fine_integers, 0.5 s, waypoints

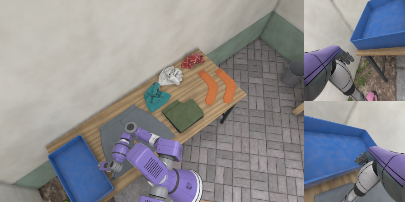R 489 10 181, 0 0 -100, 100 1 0, 96, tips 15 -11 123, 21 105 124, 4 106 125, -13 106 122. L 360 375 165, 0 0 -100, -100 1 0, 96, tips 15 11 123, 21 -105 124, 4 -106 125, -13 -106 122. Base. Camera 10 185 1983, 14 -41 -90, -97 -23 -5
48926,979,18068,22109,22303,1,9600,1500,-1131,12323,2108,10467,12449,395,10588,12530,-1253,10609,12166,35954,37467,16529,22079,-22339,13,9600,1511,1130,12324,2106,-10468,12448,398,-10580,12528,-1253,-10631,12157,0,0,0

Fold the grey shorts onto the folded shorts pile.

53129,-6774,17594,21124,23228,-26,9146,1509,-520,12437,2107,10053,12537,397,10163,12529,-1248,10178,12169,40622,30231,16737,20649,-23694,48,9123,1521,522,12489,2104,-10055,12537,400,-10119,12527,-1246,-10065,12159,-29,-28,-2
